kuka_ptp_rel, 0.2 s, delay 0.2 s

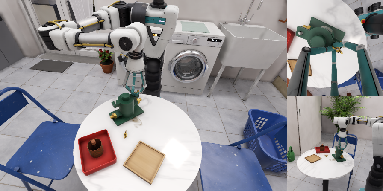R joints 91 30 -82 119 -93 98 132, 386 -17 128, 0 -1 -100, -72 69 0, 6, tips 0 -7 196, 13 -7 197, -6 -1 196. Torso joints 248. Camera 911 156 594, -73 -18 -65, -27 96 4

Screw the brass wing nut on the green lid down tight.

PTP_REL {A1 0.36, A2 0.05, A3 0.33, A4 -0.01, A5 0.52, A6 0.26, A7 -2.60}
GRIP(16.9)
SET_thumb({thumb_x 0.0, thumb_y -6.0, thumb_z 0.6})
SET_index({index_x 5.5, index_y 5.0, index_z 0.6})
SET_middle({middle_x -5.5, middle_y 3.4, middle_z 0.2})
